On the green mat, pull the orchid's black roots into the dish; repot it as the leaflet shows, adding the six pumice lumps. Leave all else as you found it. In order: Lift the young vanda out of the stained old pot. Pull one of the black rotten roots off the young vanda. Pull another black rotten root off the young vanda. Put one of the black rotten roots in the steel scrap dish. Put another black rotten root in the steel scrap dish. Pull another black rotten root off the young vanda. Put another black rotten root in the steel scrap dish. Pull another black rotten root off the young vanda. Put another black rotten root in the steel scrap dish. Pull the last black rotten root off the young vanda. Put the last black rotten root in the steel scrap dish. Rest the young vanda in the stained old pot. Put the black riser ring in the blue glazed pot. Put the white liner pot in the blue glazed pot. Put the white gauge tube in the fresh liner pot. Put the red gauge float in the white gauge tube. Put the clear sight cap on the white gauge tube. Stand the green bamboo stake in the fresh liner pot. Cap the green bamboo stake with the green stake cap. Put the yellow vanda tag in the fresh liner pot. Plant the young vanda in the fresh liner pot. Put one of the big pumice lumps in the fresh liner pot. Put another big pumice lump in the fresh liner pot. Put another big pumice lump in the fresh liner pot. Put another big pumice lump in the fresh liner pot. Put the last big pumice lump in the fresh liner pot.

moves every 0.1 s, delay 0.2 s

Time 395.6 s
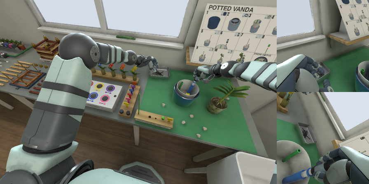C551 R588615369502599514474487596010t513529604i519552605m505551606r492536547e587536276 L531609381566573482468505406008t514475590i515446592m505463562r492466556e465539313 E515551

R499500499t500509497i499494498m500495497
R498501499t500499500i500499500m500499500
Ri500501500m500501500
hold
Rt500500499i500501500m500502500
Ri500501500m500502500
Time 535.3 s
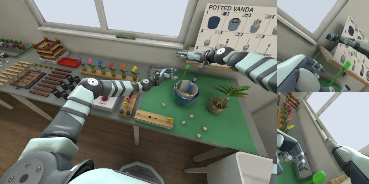C551 R568599380480596518460475588025t547587563i523622580m504627588r485621582e588542280 L558611374600500490490500400025t513487604i513435606m505464562r492466555e452585322 E515551

R505486497485507499500
R505487498485507499500
R504489498487506499500
R503491497490504499500
R501495497495502500500
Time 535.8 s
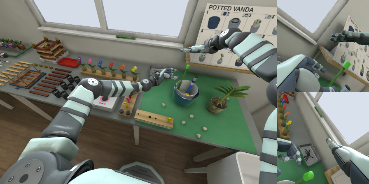C551 R572592378482598492472502596025t547587563i523622580m504627588r485621582e578544286 L558612374600500490490500400025t513487604i513435606m505464562r492466555e452585322 E515551

R500498497499501500500
hold
hold
hold
hold
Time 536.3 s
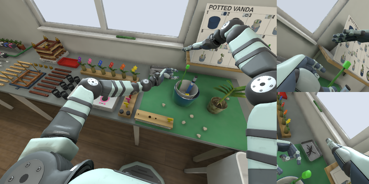C551 R573590378482597486475509596025t547587563i523622580m504627588r485621582e576547287 L558612373600500490490500400025t513487604i513435606m505464562r492466555e452585322 E515551

R499500497
R499501496
hold
hold
hold
Rt502499500i500499501
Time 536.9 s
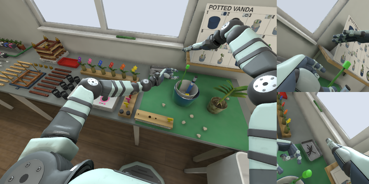C551 R573590378482597487475509596025t547587563i523622580m504627588r485621582e576546287 L558612373600500490490500400025t513487604i513435606m505464562r492466555e452585322 E515551

Rt515484510i499492509m500497503r500493507
Rt518460525i498482517m501484511r502463519
Rt501435537i498474520m501471515r505425506
Rt465422535i498475516m502469512r506421470
Rt451435520i499483509m501478506r505448459
Rt462459505
Rr501498489
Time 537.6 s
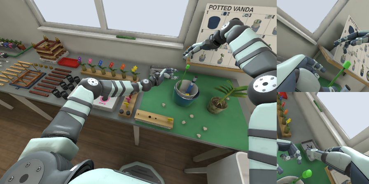C551 R573590378482597487475509596065t546518604i520595602m505597604r490539579e576546287 L558612373600500490490500400025t513487604i513435606m505464562r492466555e452585322 E515551

Rt491493498r500499494
R499501497t494505500i500494501m500496499r500500495
R499503496t496510501i500490501m500492500
R498505496t498510501i500488501m500490500
R498506496t500510500i500489500m500489500
